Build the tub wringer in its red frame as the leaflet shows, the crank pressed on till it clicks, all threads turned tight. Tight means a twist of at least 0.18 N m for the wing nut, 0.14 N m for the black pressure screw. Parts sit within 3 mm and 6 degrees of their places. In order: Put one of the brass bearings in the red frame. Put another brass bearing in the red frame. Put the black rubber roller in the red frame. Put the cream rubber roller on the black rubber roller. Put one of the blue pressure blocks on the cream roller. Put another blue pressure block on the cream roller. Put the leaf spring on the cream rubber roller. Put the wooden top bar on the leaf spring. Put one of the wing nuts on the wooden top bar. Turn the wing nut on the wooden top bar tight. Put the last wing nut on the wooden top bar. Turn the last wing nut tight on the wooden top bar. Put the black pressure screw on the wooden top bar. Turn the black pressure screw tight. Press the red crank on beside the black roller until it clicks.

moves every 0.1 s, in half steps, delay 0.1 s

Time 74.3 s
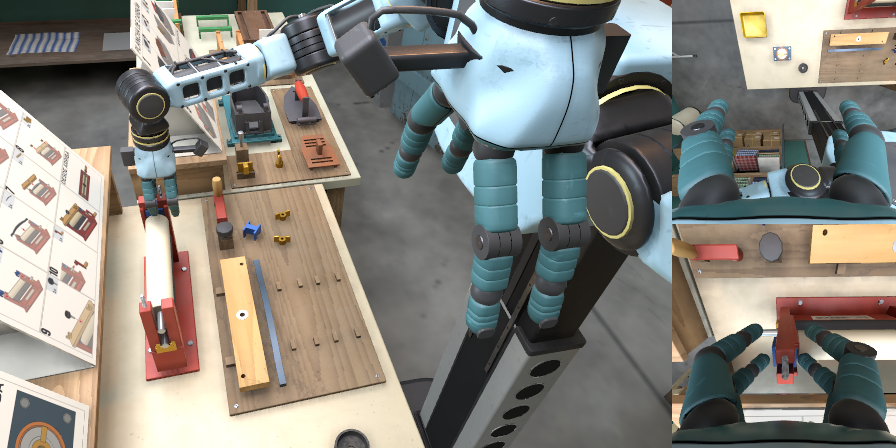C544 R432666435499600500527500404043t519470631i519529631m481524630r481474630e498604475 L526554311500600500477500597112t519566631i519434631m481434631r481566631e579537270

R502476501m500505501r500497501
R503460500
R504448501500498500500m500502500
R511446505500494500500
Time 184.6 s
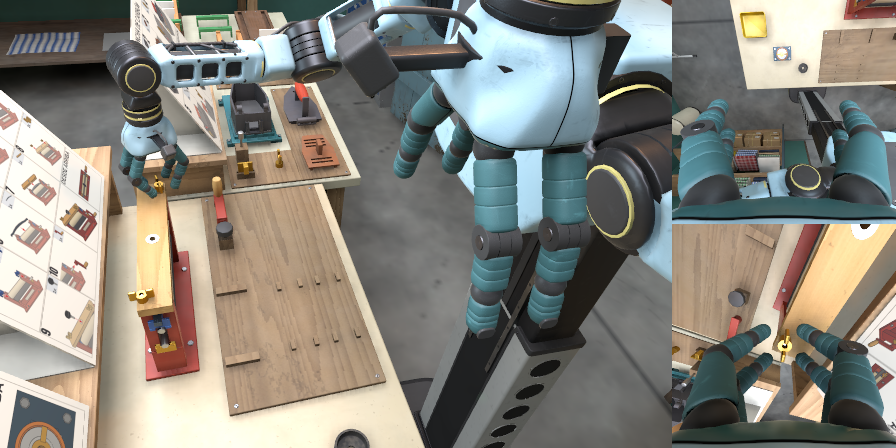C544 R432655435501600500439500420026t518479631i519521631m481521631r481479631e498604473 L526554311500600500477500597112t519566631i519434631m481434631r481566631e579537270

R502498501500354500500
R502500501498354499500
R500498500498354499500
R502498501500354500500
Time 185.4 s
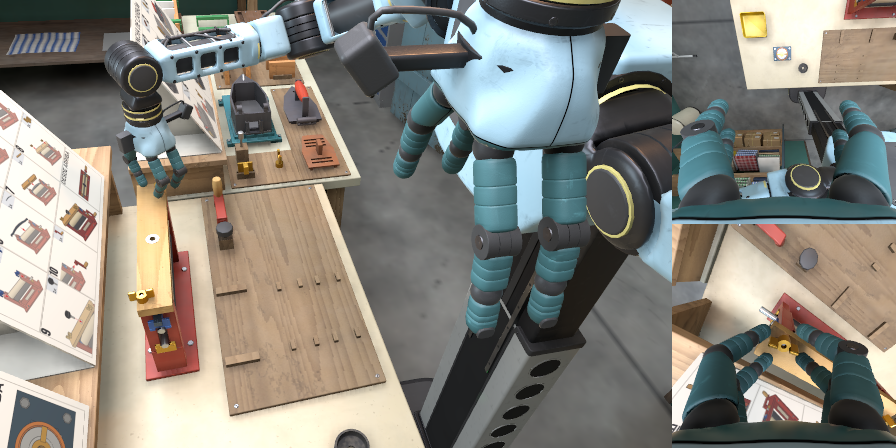C544 R432655435500600501585500447026t518479631i519521631m481521631r481479631e495598478 L526554311500600500477500597112t519566631i519434631m481434631r481566631e579537270

R502498501500354500500
R502500501500362500500
R502498501500402500500
hold
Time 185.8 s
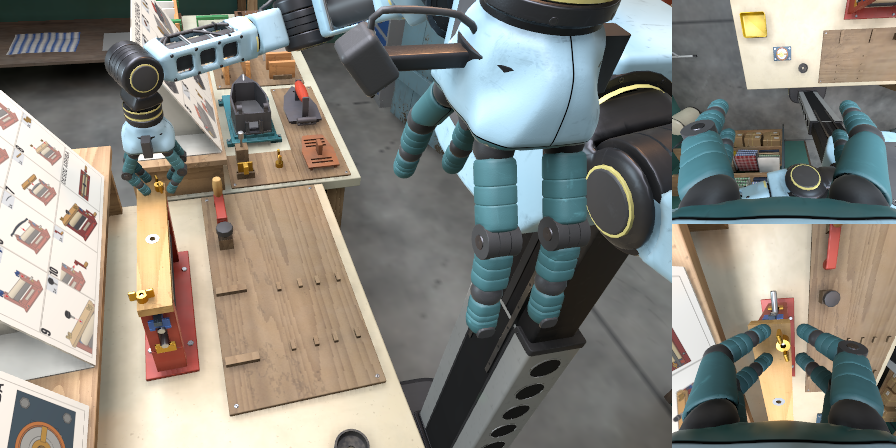C544 R432655435500600501591500541026t518479631i519521631m481521631r481479631e494594479 L526554311500600500477500597112t519566631i519434631m481434631r481566631e579537270

hold
hold
hold
R503500500499504502500t500506500i500496500m500496500r500504500
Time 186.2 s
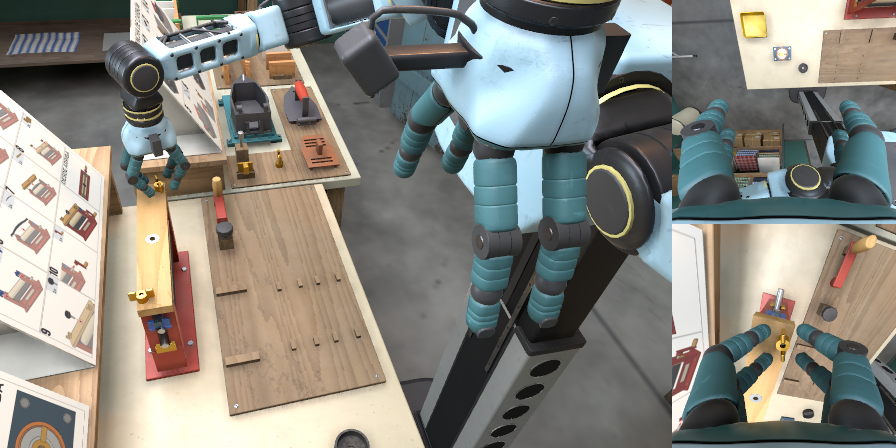C544 R432654435500600501585500552026t518479631i519521631m481521631r481479631e494594480 L526554311500600500477500597112t519566631i519434631m481434631r481566631e579537270

R503500500499506502500
R502498501500506500500i500496500m500496500r500504500
R502498501500506500500t500506499i500496500m500496500r500504500
R502498501500508500500t500506499i500496500m500496500r500504500
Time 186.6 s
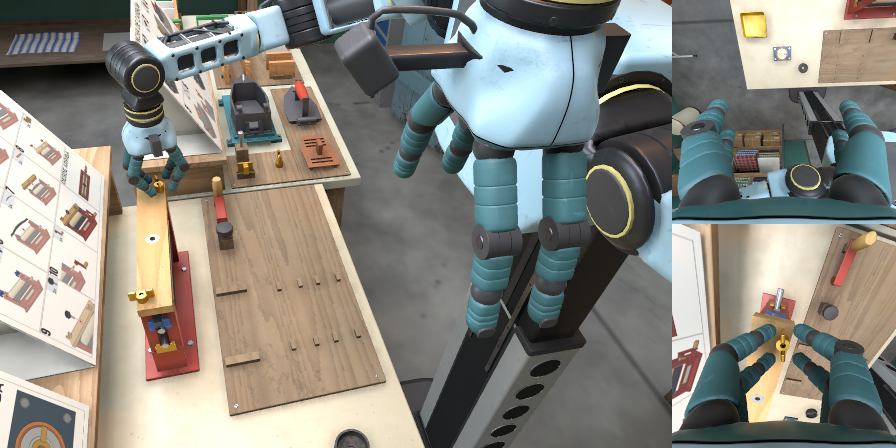C544 R432655435499600501587500550017t518485631i519517631m481517631r481483631e494594480 L526554311500600500477500597112t519566631i519434631m481434631r481566631e579537270

R502500501500514500500t500505500i500496500m500496500r500504500
R502500501500532500500t500504500i500496500m500496500r500504500
R503498502500554500500t500499500i500496500m500496500r500504500
R503498502500588500500i500496500m500496500r500504500
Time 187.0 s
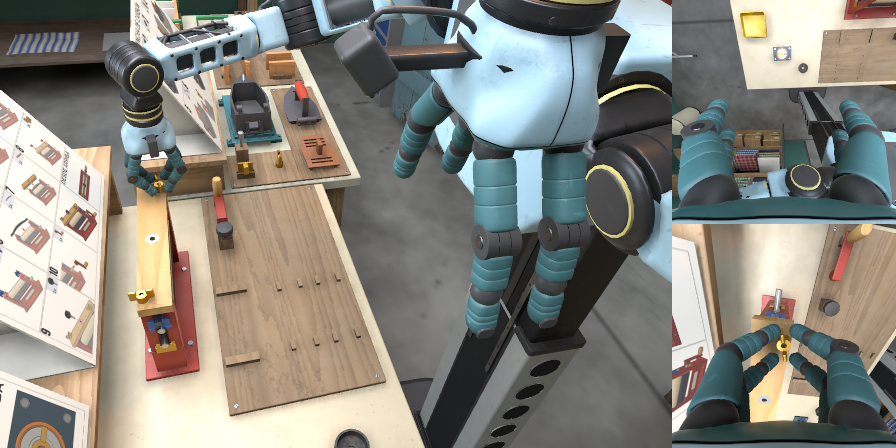C544 R432654435499600501594500534007t518489631i519512631m481513631r481487631e494595479 L526554311500600500477500597112t519566631i519434631m481434631r481566631e579537270

R504500501500618500500i500496500m500496500r500504500
R504500501500636500500i500496500m500501500r500504500
R502500501500644500500i500496500m500501500r500504500
R502500501500646500500i500501500m500499500r500499500
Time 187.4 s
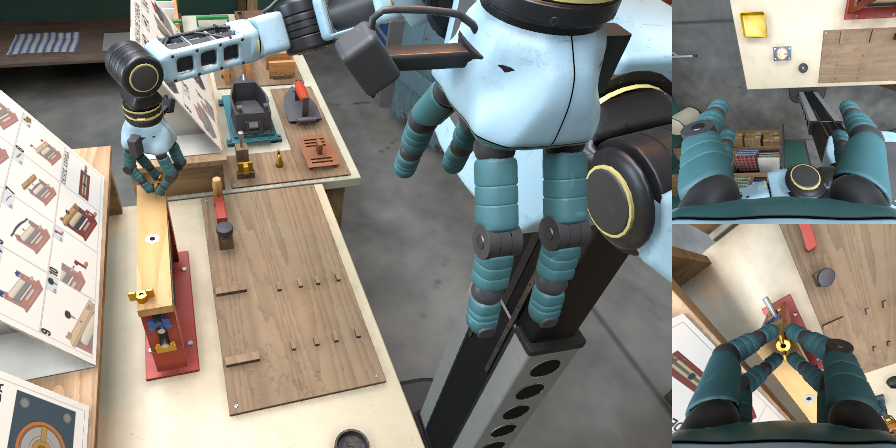C544 R432654435500600501591500459005t518487631i519508631m481512631r481492631e495597478 L526554311500600500477500597112t519566631i519434631m481434631r481566631e579537270

R502500501500646500500t500505498i500495497m500491497r500505497
R503500500500646500500t500509496i500489494m500484493r500511494
R502500501500646500500t500512495i500484492m500480491r500516492
R502498501500646500500i500486493
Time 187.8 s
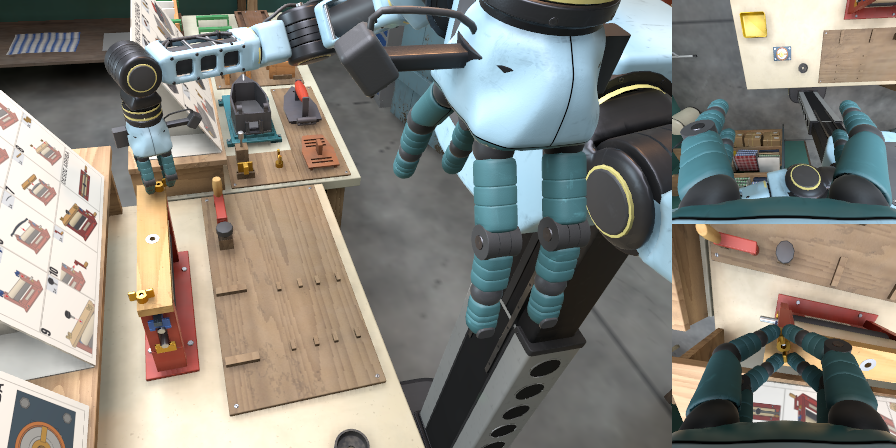C544 R432655435501600500526500403000t518489630i519505629m481510631r481494629e496601476 L526554311500600500477500597112t519566631i519434631m481434631r481566631e579537270

R503498502500646500500i500487494
R503498502500646500500t500509496
R503498502500646500500
R503498502502646501500i500487493m500482491e507518483
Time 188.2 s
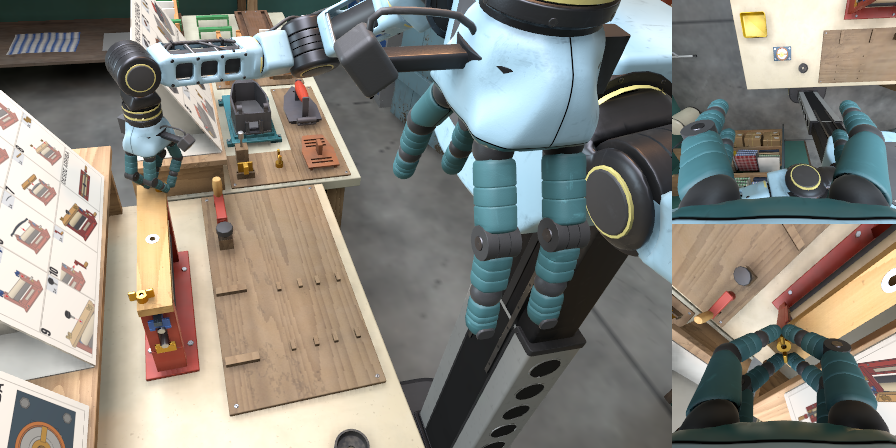C544 R432655435501600500451500413000t518490630i519505629m481510631r481494629e498604473 L526554311500600500477500597112t519566631i519434631m481434631r481566631e579536270

R503498502502646501500
R503498502500648500500
R503498502500646500500
R505498504500646500500
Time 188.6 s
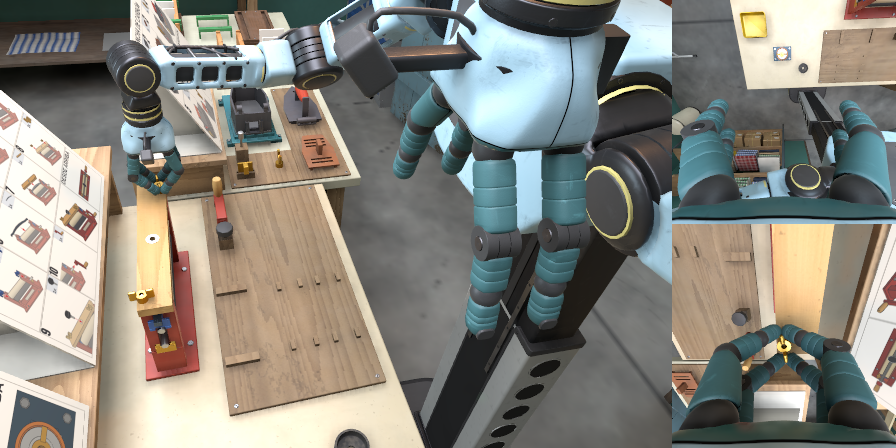C544 R432655434500600499400500494000t519490630i519505629m481509630r481495629e500609469 L526554311500600500477500597112t519566631i519434631m481434631r481566631e579537270

R505498504500646500500
R505498504500646500500
R505498504500646500500
R506498502502646501500
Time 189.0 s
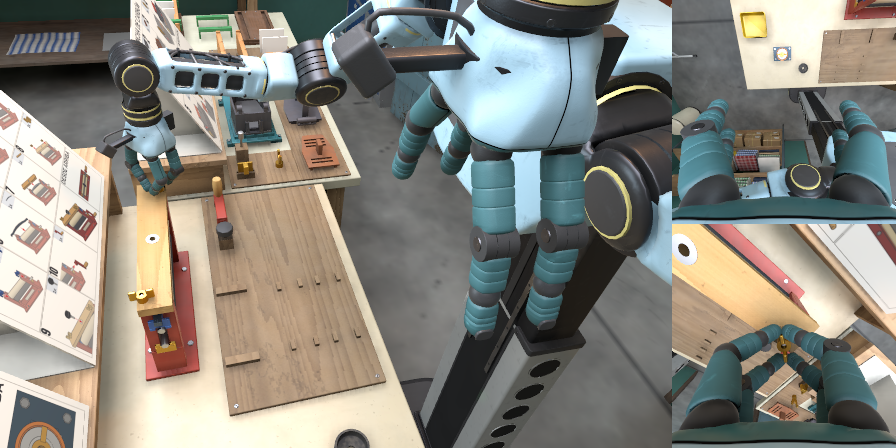C544 R431655435500600499433501574000t519490630i519505629m481510631r481494630e502613463 L526554311500600500477500597112t519566631i519434631m481434631r481566631e579537270

R506498502502646501500
R506498502502646501500
R506498502500646500500e509514454
R504498501500646500500
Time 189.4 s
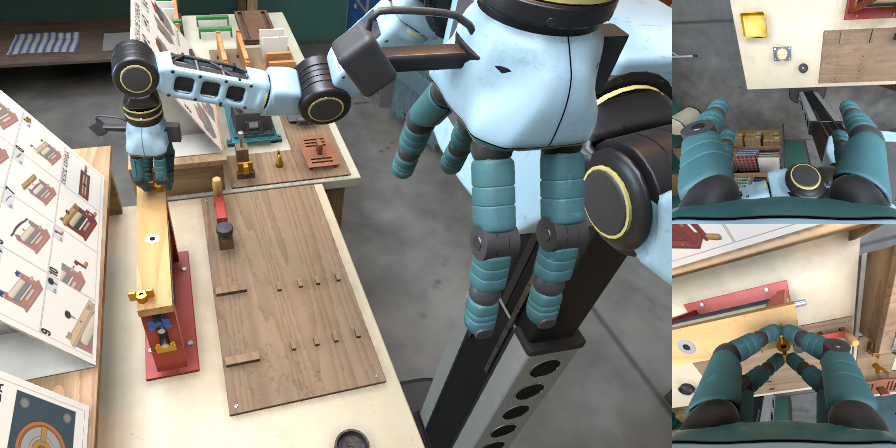C544 R432655435499600499515501599000t519489630i519505629m481510631r481494630e505616455 L526554311500600500477500597112t519566631i519434631m481434631r481566631e579537270

R504498501500646500500
R506498499500646500500
R506498499503638500500
R506498499503596500500e504500448
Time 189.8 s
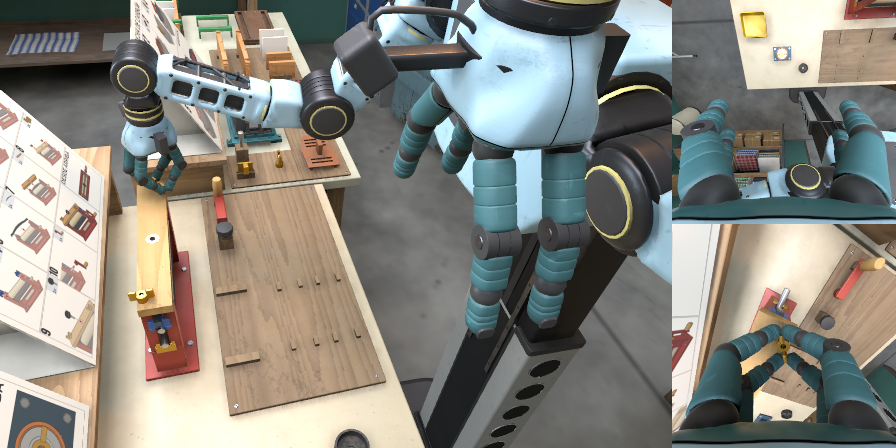C544 R432655435499600499580501560000t519489630i519505629m481509631r481494630e506618448 L526554311500600500477500597112t519566631i519434631m481434631r481566631e579537270

R504498501503550500500
hold
hold
R503498500
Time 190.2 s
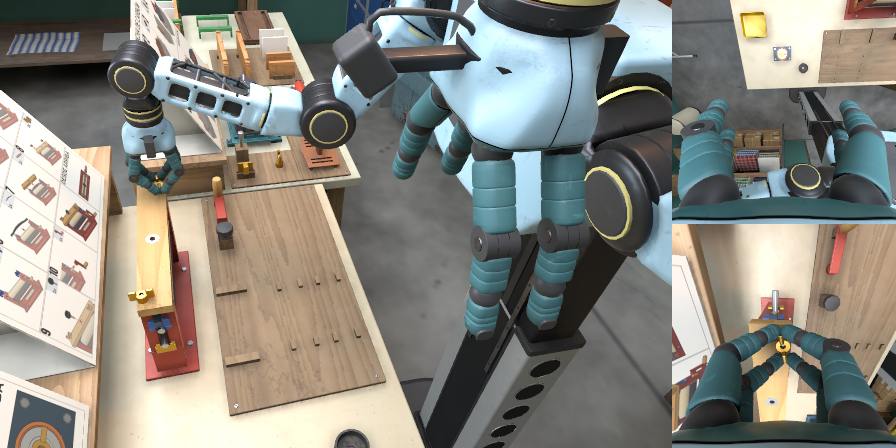C544 R432655435500600501595500531000t519489630i519505629m481509630r481493630e506618442 L526554311500600500477500597112t519566631i519434631m481434631r481566631e579537270

Rt500507497i500491495m500487494r500512494
Rt500502499i500497498m500496498r500504498
R503498500500494500500t500499500i500501500m500501500r500499500e500498490
R503498500499490502500t500497500i500503500m500503500r500497500e499498487
R503498500499484502500t500495500i500505500m500505500r500495500
R503498500500466500500t500490500i500515501m500511500r500487500
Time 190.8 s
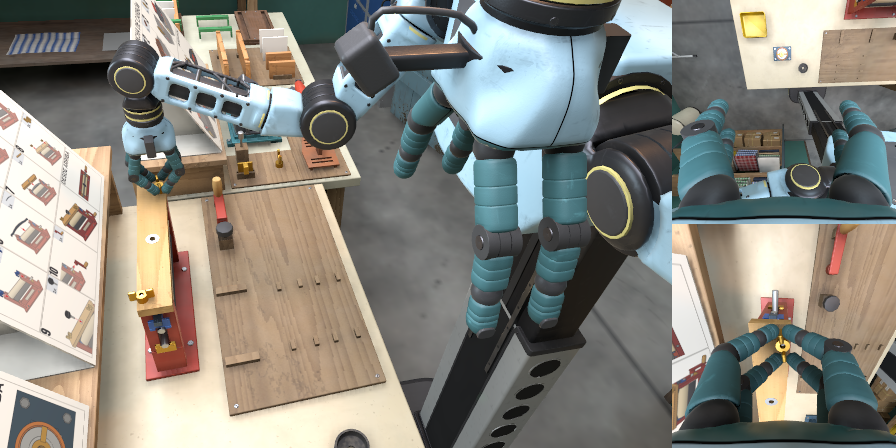C544 R432655435500600500594500534004t519487630i519507629m481511631r481491630e507618441 L526554311500600500477500597112t519566631i519434631m481434631r481566631e579537270

R502498501500446500500m500509500r500486500
R500498503500412500500t500496501r500491501
R500500503500384500500i500505501
R502500501500364500500e491496556
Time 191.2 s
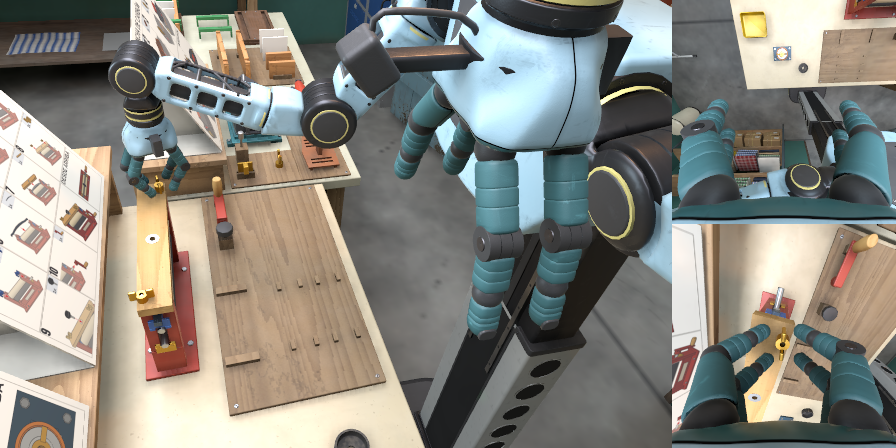C544 R432655435500600501575500566025t519478631i519520630m481520631r481478631e506618445 L526554311500600500477500597112t519566631i519434631m481434631r481566631e579537270

R502500501497358500500r500501500
R503498502497356500500
R502498504497356500500
R500498503498356499500
